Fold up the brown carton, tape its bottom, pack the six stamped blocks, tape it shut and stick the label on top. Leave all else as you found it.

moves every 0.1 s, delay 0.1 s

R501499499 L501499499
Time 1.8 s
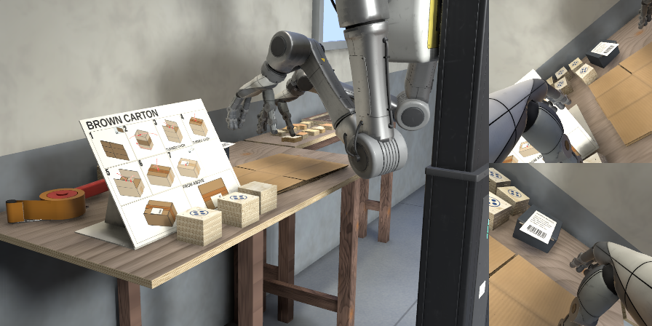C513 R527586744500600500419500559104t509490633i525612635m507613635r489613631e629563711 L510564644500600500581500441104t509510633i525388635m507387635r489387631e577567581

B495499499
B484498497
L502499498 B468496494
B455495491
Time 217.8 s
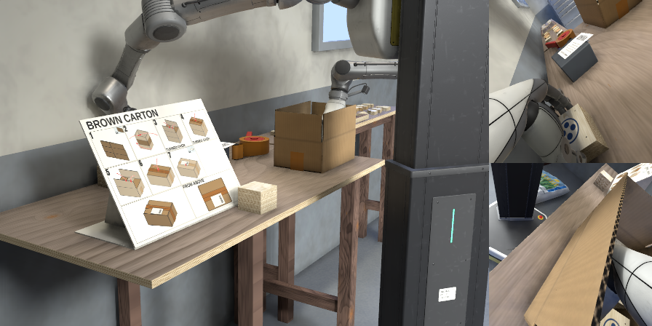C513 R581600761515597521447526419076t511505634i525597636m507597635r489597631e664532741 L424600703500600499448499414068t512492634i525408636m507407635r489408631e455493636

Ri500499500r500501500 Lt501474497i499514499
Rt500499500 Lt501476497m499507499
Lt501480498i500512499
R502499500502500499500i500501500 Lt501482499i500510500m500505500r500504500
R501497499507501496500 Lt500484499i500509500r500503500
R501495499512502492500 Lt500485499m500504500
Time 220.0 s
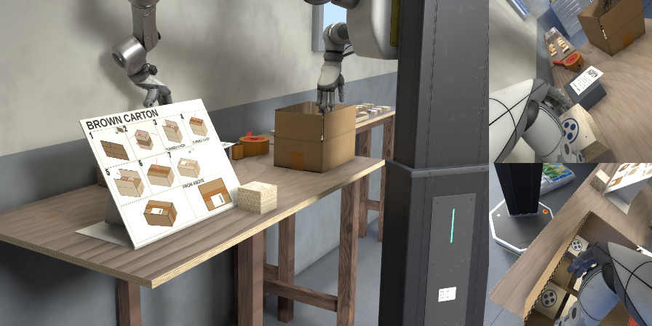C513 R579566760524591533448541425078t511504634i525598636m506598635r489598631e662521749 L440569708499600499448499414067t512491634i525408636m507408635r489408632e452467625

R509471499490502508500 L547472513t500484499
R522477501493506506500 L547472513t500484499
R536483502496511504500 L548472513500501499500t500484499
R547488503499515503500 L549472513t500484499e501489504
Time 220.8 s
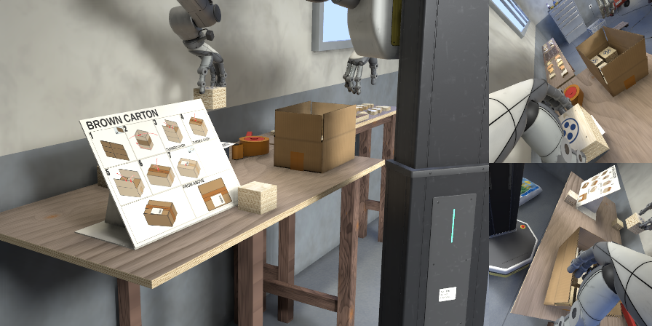C513 R605550761514598516424522439078t511504634i525598636m506598635r489598631e691519745 L480546721499600499447499415067t512491634i525408636m507408635r489408632e454454624

R551494504499516502500 L549480514501501500500t500484499
R552497504499516502500 L551484514t499484499
R552500504500516502500 L552489515t499484499
R552503504500515502500 L554495515t499484499
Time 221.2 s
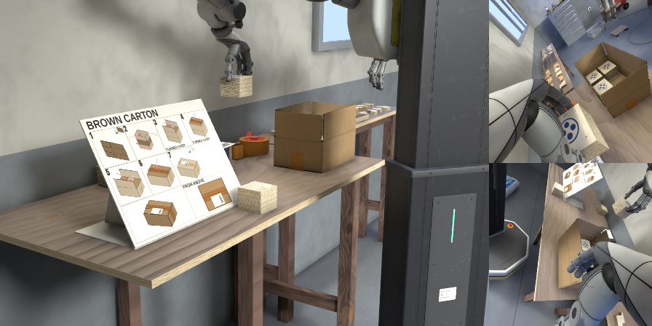C513 R626548763514598512411518458078t511504634i525598636m506598635r489598631e712517734 L500539727499600499447499415067t512491634i525408636m507408635r489408632e453457630

R551506504499515502500e539494464 L554500514t499484499
R551508504499516502500e536494462 L553504514t499484499
R551509504500516502500e533493461 L552505515t499484499
R551510503500515502500 L552506514501501499500t499484499
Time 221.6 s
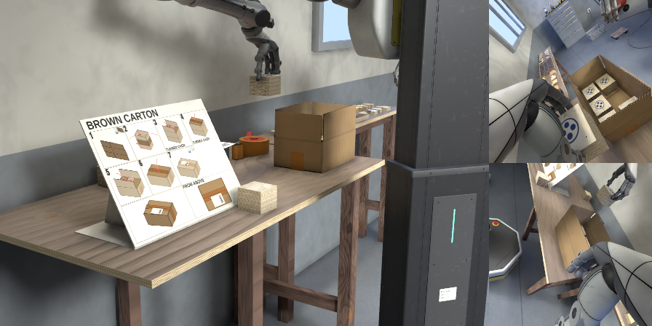C513 R648551765513599508403514480078t511504634i525598636m506598635r489598631e731513719 L523540734499600499447499415067t512491634i525408636m507408635r489408632e452469645

R550510503500515502500 L552506514t499484499e515532548
R547509503500514502500 L553506514t499484499
R537507502500511501500 L553505514t499484499
R525505501500508500500 L552506514500501500500t499484499
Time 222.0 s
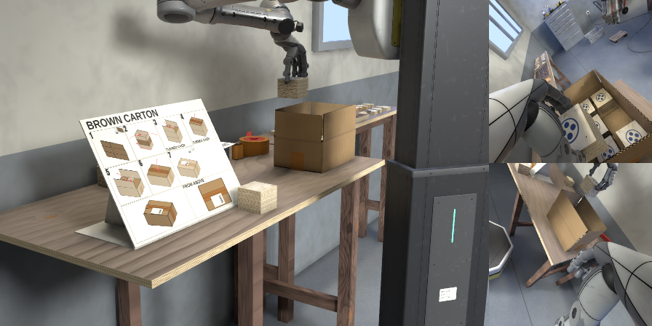C513 R668555767510599505401510501078t511504634i525598636m506598635r489598631e743509702 L545543741500600499446499416067t512491634i525408636m507408635r489408632e458484665

R511502500 L551506514t499484499
L548506513t499484499
L538504510t499484499i499509500
L525502506t499484499r501503499
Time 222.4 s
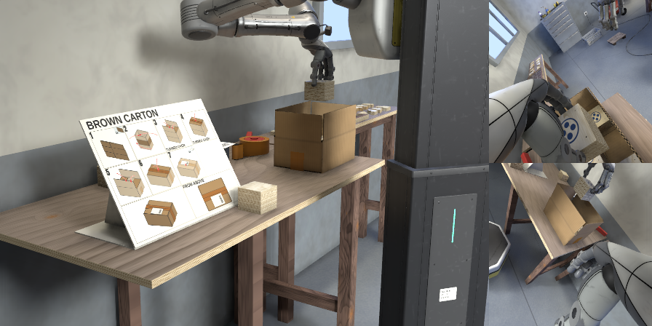C513 R673556768510599504401510506078t511504634i525598636m506598635r489598631e745508698 L566546748500600498446498416067t512491634i525408636m507408635r489408632e471496685

R500498497 L512500501t499484499
Lt499483498
Lt499482498i499510499
Lt499482498
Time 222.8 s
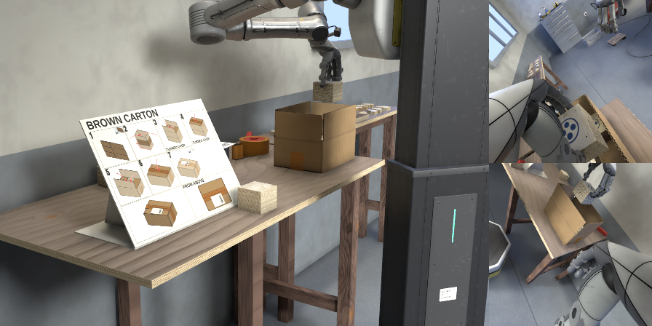C513 R673556767511599504401510506078t511504634i525598636m506598635r489598631e746507698 L571546749500600499446499416067t512491634i525408636m507408636r490408631e476499691

Lt499483499i499509499
Lt499485499
R499499499 L498499499t499486499i500508500
R498499499 Lt499487499i500507500m500503499
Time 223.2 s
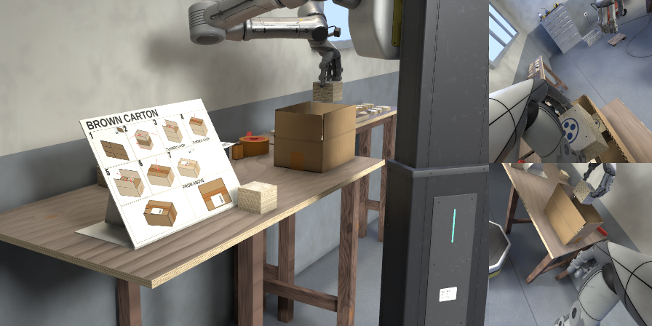C513 R673556768511599504401510506078t511504634i525598636m506598635r489598631e746508698 L571546749500600499445499416067t512491634i524408635m507408635r490408631e476499691

Lt499487499
L499499498t499487500r499503500
Lt499487500m500503500
Lt499486500
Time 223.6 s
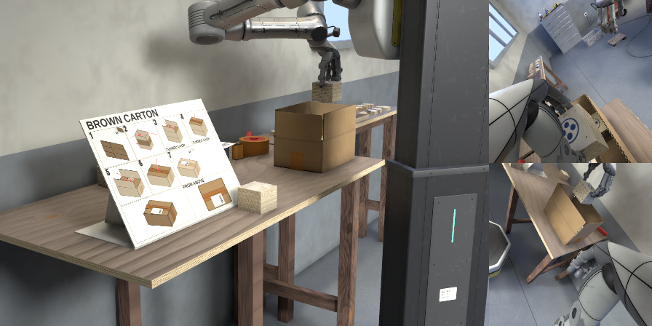C513 R673556768511599504401510506078t511504634i525598636m506598635r489598631e745508698 L570547749500600499445499416068t512492634i525408635m507408635r489408631e476499690

L500505499t499484499i499508500m500504500r500503500
L501514500t499482499i499510500e503508499
L501527499t499481498m500505499e505517496
L502538498501499500500t499481498e507526493
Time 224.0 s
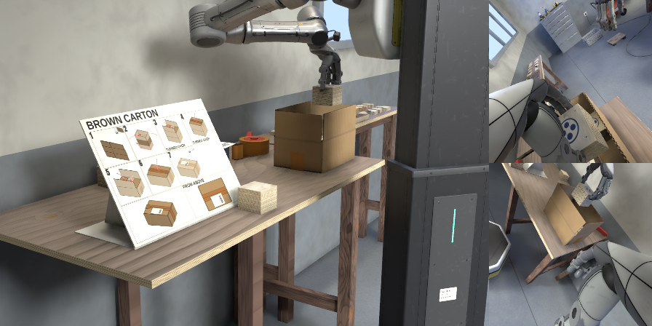C513 R673556768511599504401510506078t511504634i525598636m506598635r489598631e745508698 L571551749500600499445499416067t512492634i524408636m507408635r489408631e476501690

L502546497t499481498
L502547497t499482499
L501547497500500500500t499483499
L501547497t499483499m500504500
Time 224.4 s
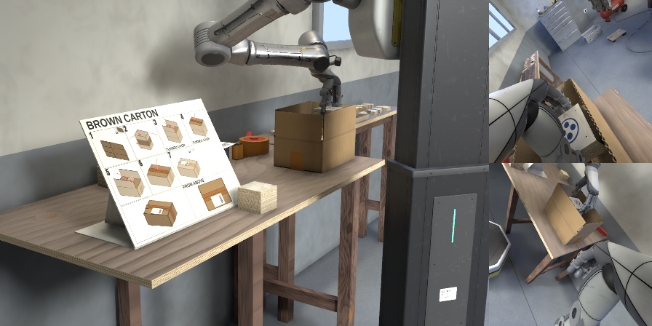C513 R673556768511599504401510506078t511504634i525598636m506598635r489598631e745508698 L572570749500600499446499416067t512491634i524408636m507408635r489408631e480513686

L501546498t499483499i500509500
L501545498t499483499e512524489
L500538498t499483499e510519491
L499527498t499483498e507514493
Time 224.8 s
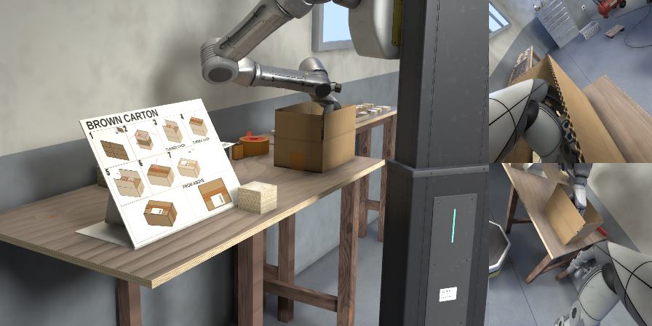C513 R673556768511599504401510506078t511504634i525598636m506598635r489598631e745508698 L573590748499600499446499416067t512491634i525408636m507408635r489408631e485524681

L499517498t499482498i499510499
L499509499t499483498
L499507499t499482499i499508499m500502500
Lt499484499i500506500m500501500
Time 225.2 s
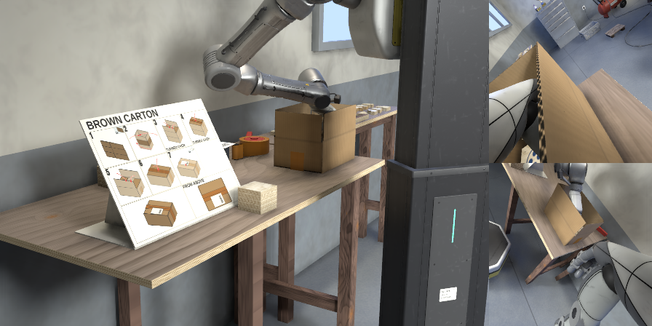C513 R673556767511599505401510506078t511504634i525598636m506598635r489598631e745508698 L572596748500600500446500416067t512493633i525410635m507410635r489409631e487529678

Lt499485500i500504500m500500501
Lt499486500m500499501
Lt499488500i500503500
R500494500 Lt499494500i500501500m500499500r500501500
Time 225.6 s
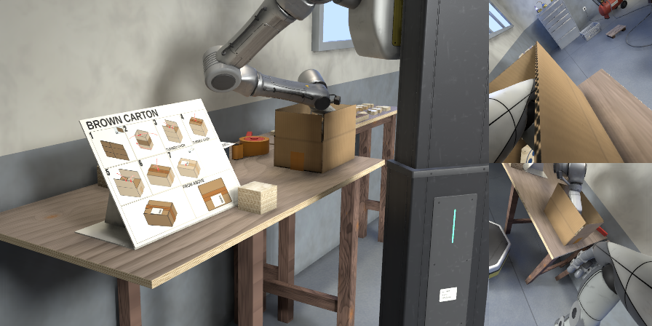C513 R673556767511599504401510506078t511504634i525598636m506598635r489598631e745508698 L572596748500600501446501416068t511494634i525410635m507410634r489409631e487530677

R500487500 Lt500499500i500499500r500499500
R499477499 Lt500500499
R499469499 Li500499500m500498501r500498500
R499470499 Lt500499500i500498500m500497501r500498500
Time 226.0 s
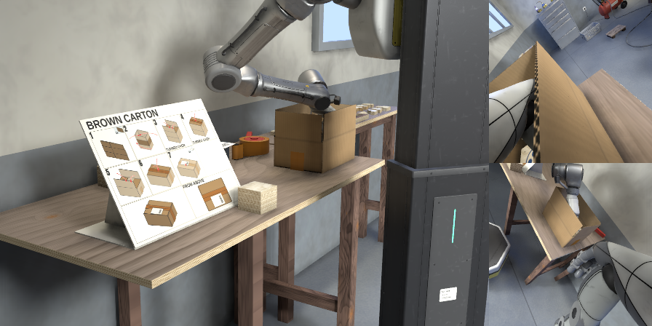C513 R673549768511599505401510506078t511504634i525598636m506598635r489598631e746505699 L573597748500600501446501416070t511496633i525409635m507411634r489409631e487530678

R500477499 Lt500501500i500497500m500495501r500497500
R499486499 L499496499t500502501i500495500m500493501r500497500
L499485499t500502500i500495500m500492501r500497500
L499469500i500495500m500492501
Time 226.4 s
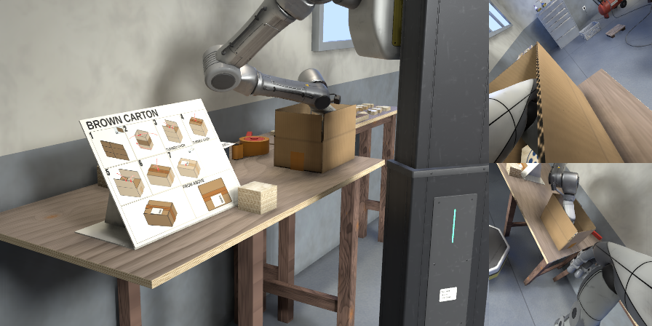C513 R673541768511599505401510506078t511504634i525598636m506598635r489598631e747500701 L572596748500600500446500416073t511497634i525407636m507407634r489405631e487529678

L499454500t500499500m500497500r500499500
L498447500t500498500i500499500m499500500r500498500e487468516
L497446500t500497500i500501500e488466517
R500499499 L497447500r500499500e489466516
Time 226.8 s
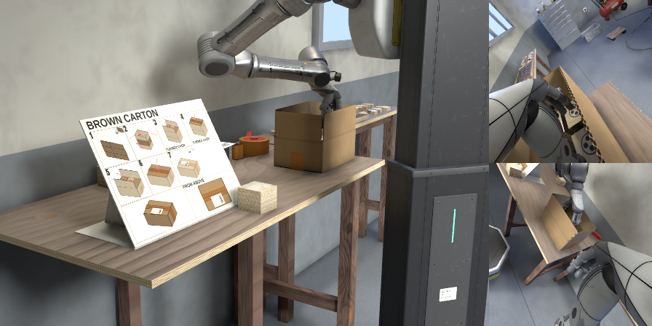C513 R673541768511599504401510506078t511504634i525598636m506598635r489598631e748499700 L572577749500600500446500416077t511496633i525403636m507403635r489404631e482520682

L497447501e490465516
L497449501e491466514
L498454500e493468512
L499458499
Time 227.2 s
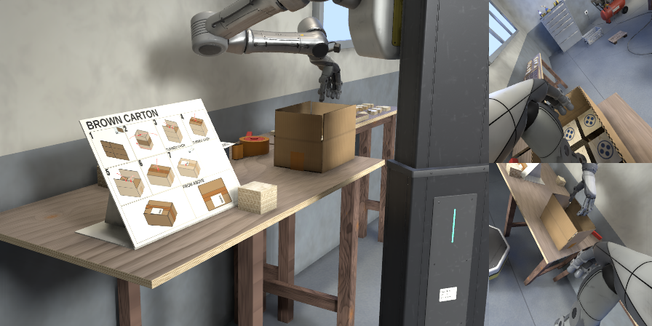C513 R673541768511599504401510506078t511504634i525598636m506598635r489598631e747499700 L571555749500600500446500416075t511495633i525404636m506403635r489403631e478506688

L499460499
L499468499
L500477499
L499487498
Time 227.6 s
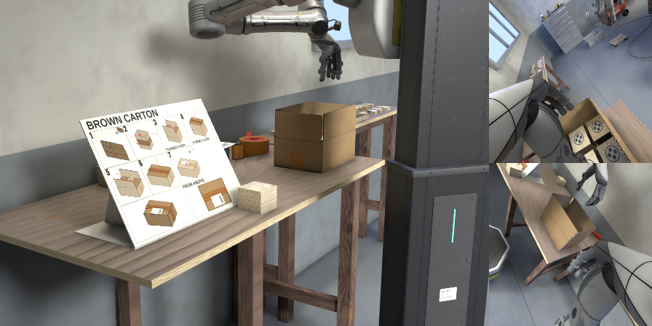C513 R673541768511599504401510506078t511504634i525598636m506598635r489598631e747499700 L571541749500600499446499416075t511495633i525404636m506403635r489403631e476495692

L499494499
L499498499
hold
hold
B500499503
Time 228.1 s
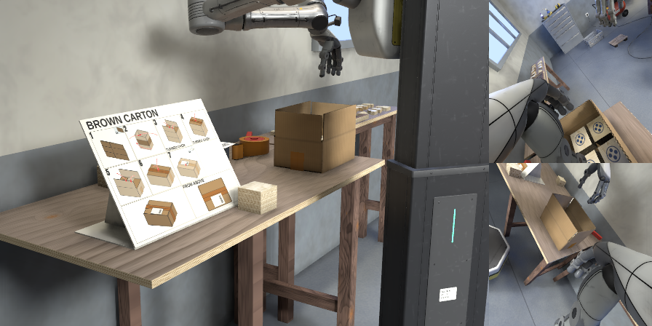C513 R673541768511599504401510506078t511504634i525598636m506598635r489598631e747499700 L571538749500600499446499416075t511495633i525404636m506403635r489403631e476493692

B499496509
B497492516
B496488524
B495484533
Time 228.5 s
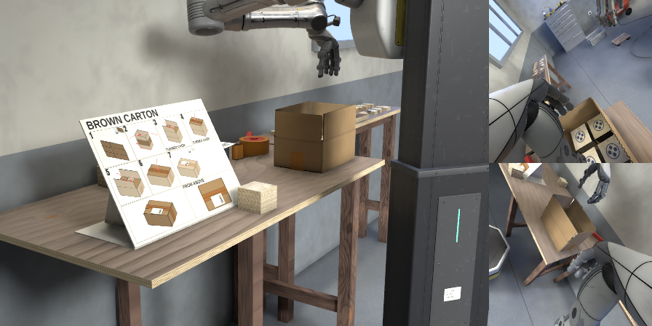C513 R670541770511599505401511503078t511504634i525598636m506598635r489598631e747499704 L569538748500600499449499414075t511495633i525404636m506403635r489403631e476493689

B494480541
B493476547
B493473554
B492470561
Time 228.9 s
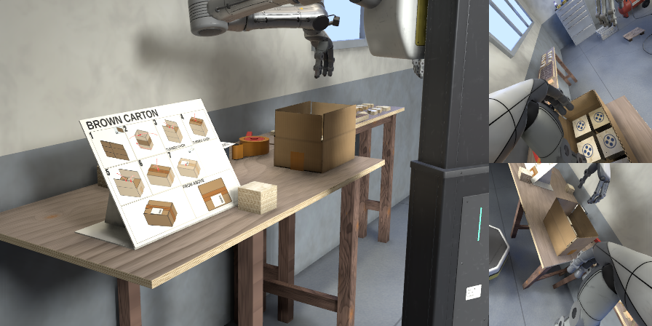C513 R662541776510599506401511490078t511504634i525598636m506598635r489598631e747499719 L564538742500600499460499408075t511495633i525404636m506403635r489403631e478493673

B491468566
B491465571
B490463575
B490461579
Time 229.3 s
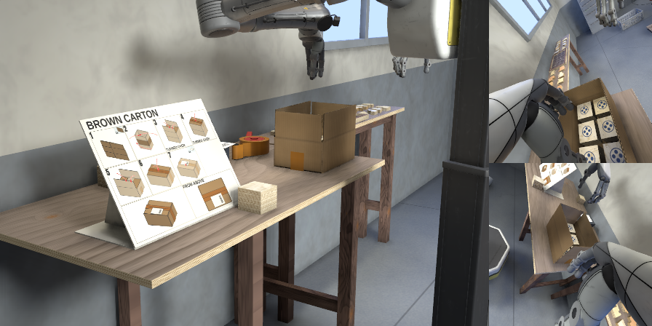C513 R646541785508599508405511470078t511504634i525598636m506598635r489598631e741499745 L557538731500600499480499402075t511495633i525404636m506403635r489403631e487493648

B490460581
B490459583
B489458585
B489458585
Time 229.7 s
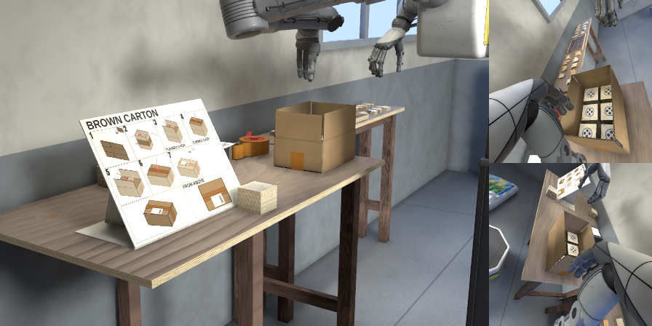C513 R625541791506599510415510448078t511504634i525598636m506598635r489598631e727499774 L552538717500600499504499400075t511495633i525404636m506403635r489403631e503493620

B490459584
B490459583
B490460582
B490461579
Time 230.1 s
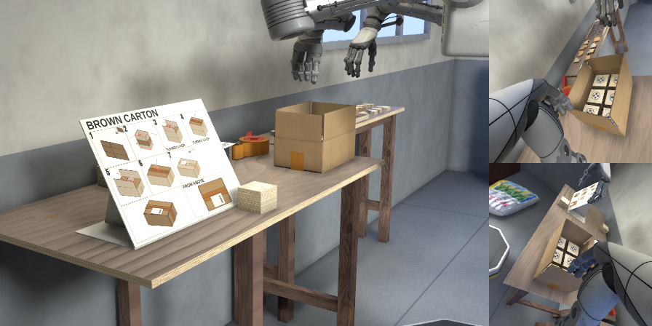C513 R603541791504599511430511429078t511504634i525598636m506598635r489598631e706499800 L550538702500600499528499404075t511495633i525404636m506403635r489403631e527493595

B490463575
B491465570
B492468565
B492471560
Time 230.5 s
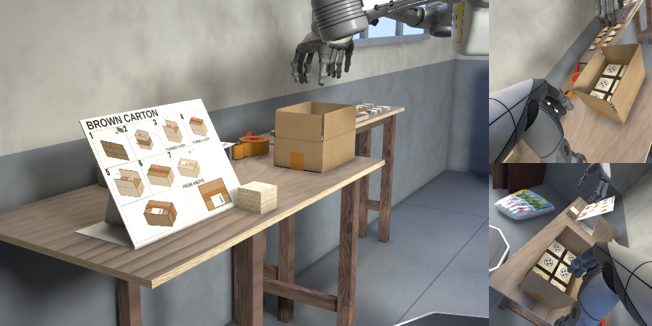C513 R584541787501599512448510415078t511504634i525598636m506598635r489598631e682499819 L552538688500600499548499413075t511495633i525404636m506403635r489403631e554493579

B492474553
B493477547
B495481540
B496485532
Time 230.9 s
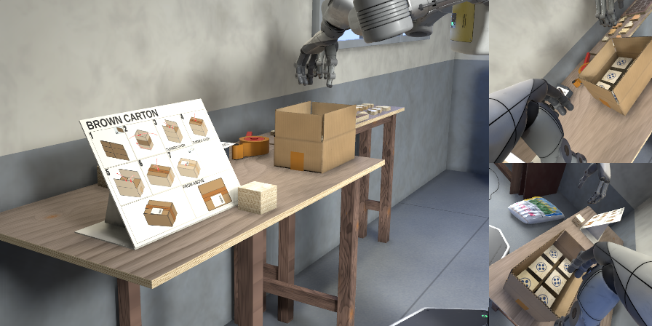C513 R572541781499599512461510408078t511504634i525598636m506598635r489598631e662499828 L555538679501600499561499421075t511495633i525404636m506403635r489403631e575493571

B496488524
B497492516
B499496508
hold
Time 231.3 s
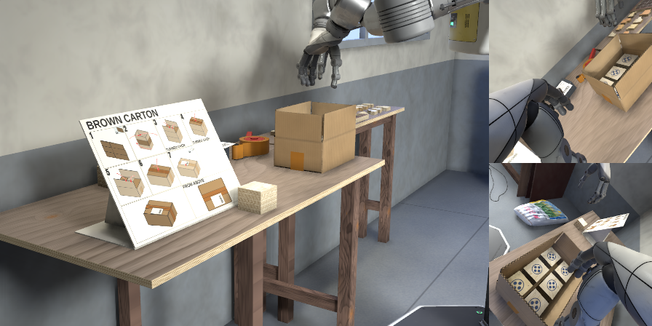C513 R567541779499599511467510406078t511504634i525598636m506598635r489598631e652499832 L557538676501600499566499425075t511495633i525404636m506403635r489403631e585493568

hold
hold
hold
hold
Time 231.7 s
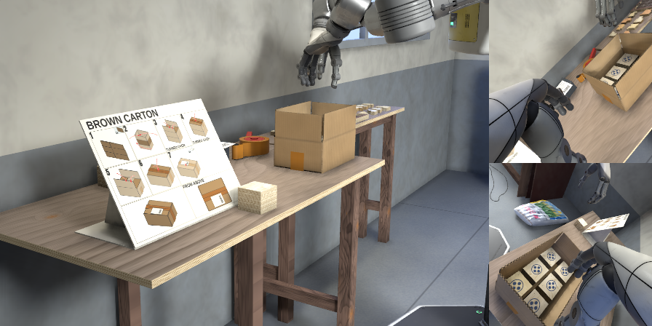C513 R567541778499599512467510406078t511504634i525598636m506598635r489598631e652499832 L556538675501600499566499425075t511495633i525404636m506403635r489403631e585493568

R504506500497502501500t500498500i500502500m500503500r500503500 L498505507501499499500t501496501i500502500m500502501r500503500
R506514500494504502500t499494500i500506500m500506500r500506500 L494512516502497498500t501493501i500504500m500505501r500505500
R508524500491507503500t499491500i500509500m500509500r500509500 L489520528504495497500i500504500r500506500
R509530501488510504500t498490500i499509500m500510500r500510500 L486526535505493496500i500504500m500505500r500505500
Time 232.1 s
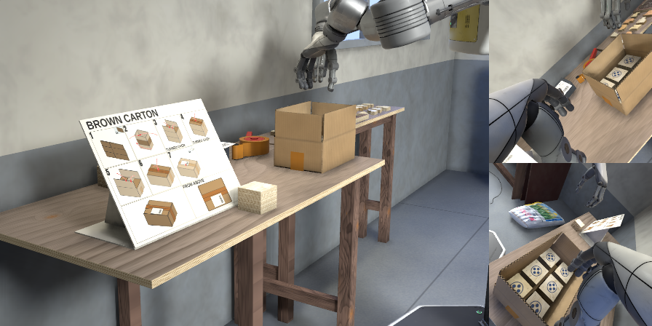C513 R568545778497600506463504407086t510500634i525602636m506602635r489603631e656502831 L554542680503600501568499427067t512490634i525407636m506407636r489407631e584496571

R511534501486511504500t499492499i500507499m500509500r500508500 L485529539505492496500t500497500i500505500m500505500r500505500
R511533501487510504500i500504499r500506500 L485529539506492496500i500505500m500505500r500505500
R510527500490508504500 L485529539506492496500t501497500i500505500m500505500r500505500
R507519499493506503500r500501500 L484528539506492497500t501497500i500505500m500505500r500505500e499525539
